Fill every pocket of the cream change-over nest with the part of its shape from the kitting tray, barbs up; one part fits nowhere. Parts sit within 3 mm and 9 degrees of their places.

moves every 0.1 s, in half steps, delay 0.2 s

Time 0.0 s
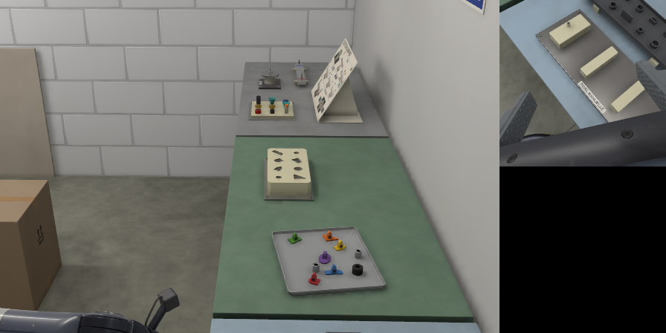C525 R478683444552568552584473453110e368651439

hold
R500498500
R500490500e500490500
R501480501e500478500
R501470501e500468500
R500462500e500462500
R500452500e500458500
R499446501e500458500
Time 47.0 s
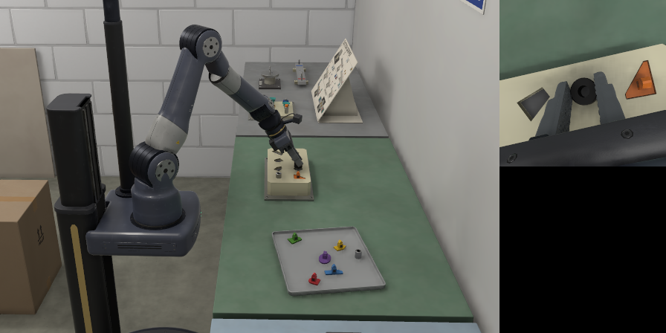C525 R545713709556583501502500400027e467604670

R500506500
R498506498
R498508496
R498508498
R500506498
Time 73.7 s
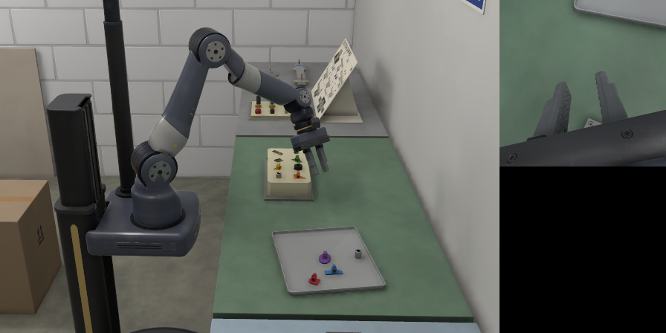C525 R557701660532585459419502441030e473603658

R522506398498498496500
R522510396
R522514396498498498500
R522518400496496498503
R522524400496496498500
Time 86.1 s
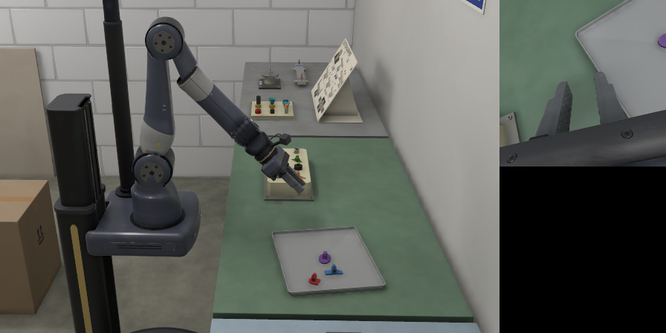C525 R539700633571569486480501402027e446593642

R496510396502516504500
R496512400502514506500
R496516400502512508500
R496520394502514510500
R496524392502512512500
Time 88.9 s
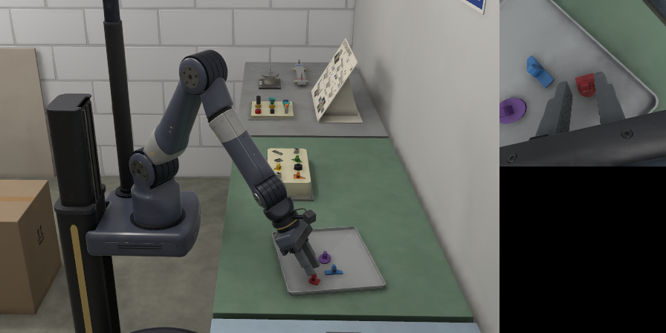C525 R543724566549584477458500409027e472607611

R500510500
hold
R498500500500502500500
hold
R500498500500500500473
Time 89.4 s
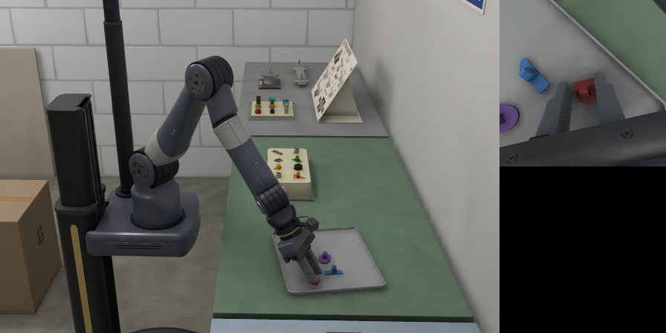C525 R544728566549584477458500409027e476610608

hold
hold
hold
hold
hold
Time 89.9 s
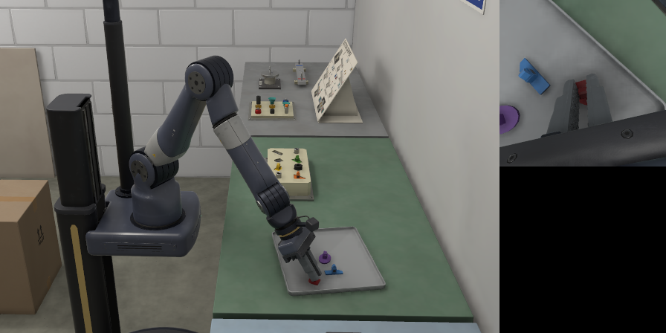C525 R544728566549584477458500409011e476610609

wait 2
R500490500
R500478502500500498500
R498460512498500496500
R498446522498498494500
R499436542498496490500
R497436562496494488500
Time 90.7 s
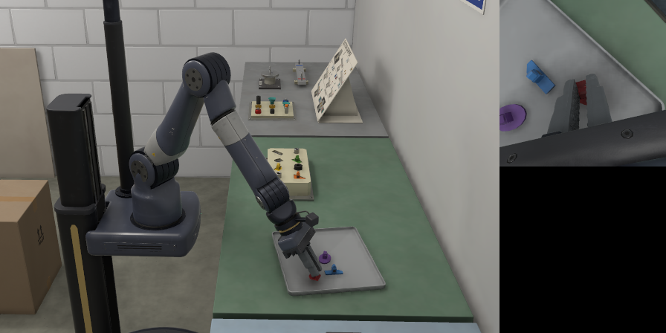C525 R544723567550583477458500409011e473607611

R493446582496492488500
R491456592498490488500
R492464598498486490500
R492472600498484492500
R492478602498484494500
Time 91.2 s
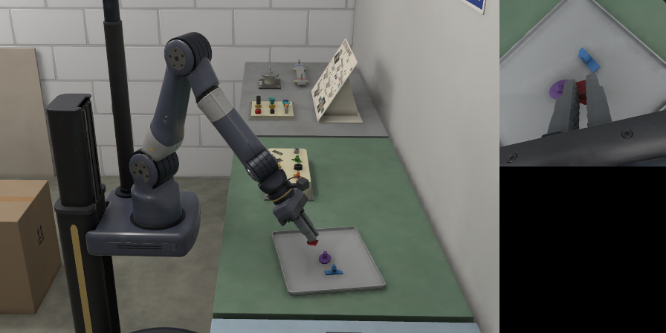C525 R543708585560577477464501407011e461598625

R490480604498484494500
R490482604498482496500
R490484604498480496500
R490488602498480496500
R492490598498480498500
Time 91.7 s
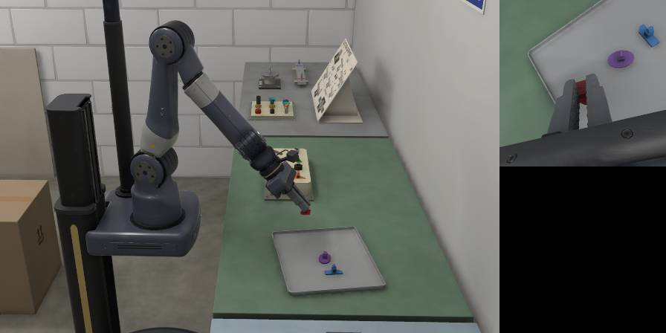C525 R541702614567572485478500402011e450594636

R492490600498478498500
R490490604498478500500
R488492606498478502500e484498512
R490494606498476502500
R486494620498472502500
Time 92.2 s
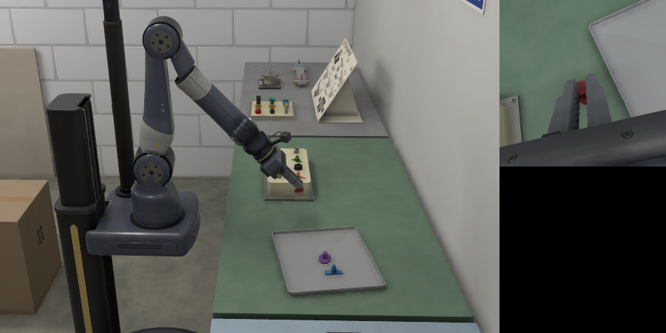C525 R538699642571571496497497400011e445592642

R486496612498476504500
R490500606500478506500
R488502606500480506500
R488504606500480506500
R488508604500480506500
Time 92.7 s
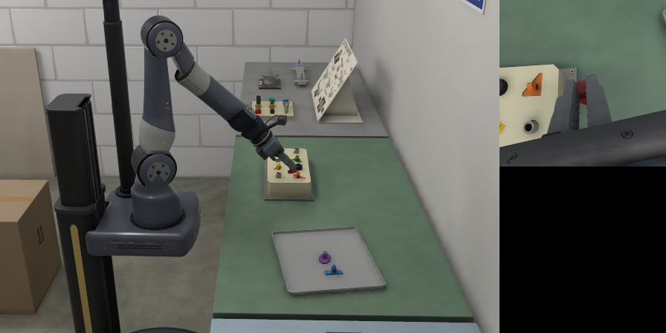C525 R536698672568573509519495402011e444593646

R488510606500482508500
R486510604500482510500
R486514604500484512500
R486518602500486512500
R487526590498486512500
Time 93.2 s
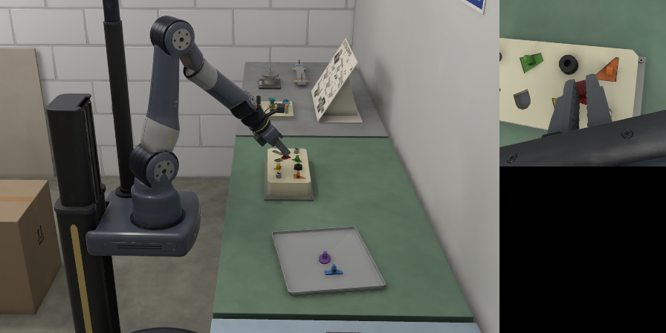C525 R532700702560577520536496407011e450595655

R487534574498488510500
R491538552500492508500
R494536528500496506500
R496526510
R498516502
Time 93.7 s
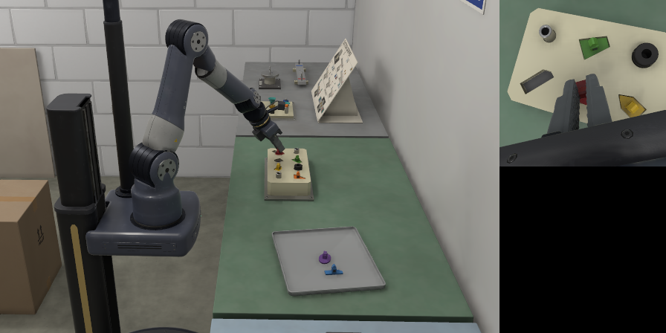C525 R529708725549583525546499411011e458600668

R498508498
R500504496500500502500
hold
hold
hold
